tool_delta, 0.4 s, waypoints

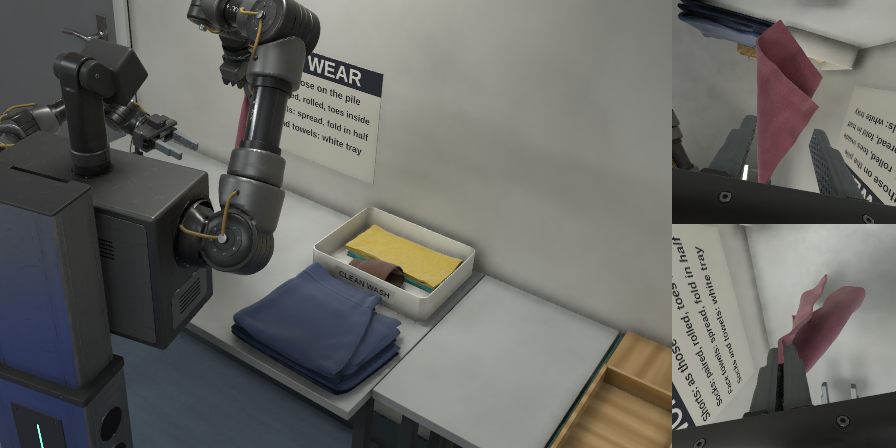R -144 706 1623, 19 93 32, -47 37 -80, 3. L -321 898 1718, 85 18 -49, 50 0 87, 51. Base. Camera 1847, 3 54 84, 100 -5 0

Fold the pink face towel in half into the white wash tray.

R502500499500492481498 L495505513506502501500
